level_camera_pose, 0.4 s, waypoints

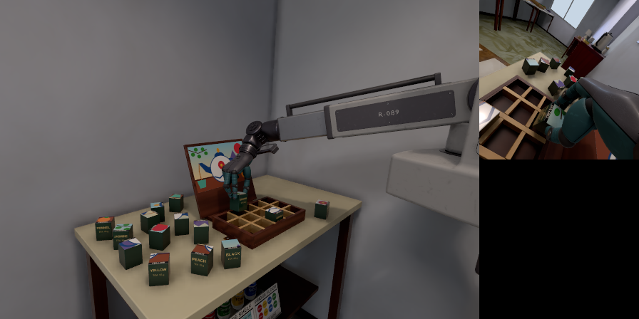R 4 298 810, 1 99 -14, -69 -9 -71, 37, tips 16 15 122, 24 67 123, 7 68 123, -8 29 64, -17 31 56. Base. Camera 390, 1 22 98, 100 -4 0
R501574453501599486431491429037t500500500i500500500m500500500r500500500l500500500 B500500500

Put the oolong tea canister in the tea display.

R501575452500599487430491429022t501511498i499493499m499495499l501500501
